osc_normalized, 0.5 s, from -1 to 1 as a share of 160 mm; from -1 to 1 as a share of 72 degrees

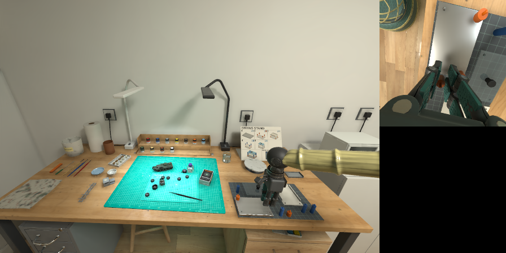R 579 -454 71, -2 -1 -100, 96 -28 -1, 16. Base. Camera 142 -15 646, 91 -15 -38, -16 -99 0

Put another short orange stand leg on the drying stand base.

[-0.061, 0.126, -0.057, 0.002, -0.002, 0.001, 0.99, 0.000, 0.000, 0.000]
